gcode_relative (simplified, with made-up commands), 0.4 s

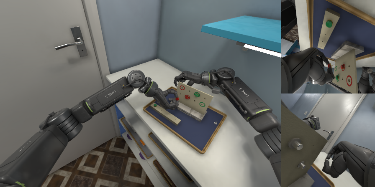R 626 -117 80, 1 66 -75, 24 73 64, 0, tips 14 28 91, 16 46 92, 6 37 57, -8 34 51, -18 34 46. L 523 -117 90, 28 -96 -2, 63 17 76, 4, tips 15 -26 90, 16 -48 92, 5 -37 57, -8 -34 51, -18 -34 46. Base. Camera 138 7 449, 75 7 -66, 10 -100 0

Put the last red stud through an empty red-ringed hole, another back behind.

T1 G91 G1 X-10.5 Y-12.2 Z9.0 A7.3 B12.6 C-0.6 S0.4
T2 G91 G1 X12.2 Y-1.3 Z9.2 A-2.5 B-14.3 C-5.7 S0.7
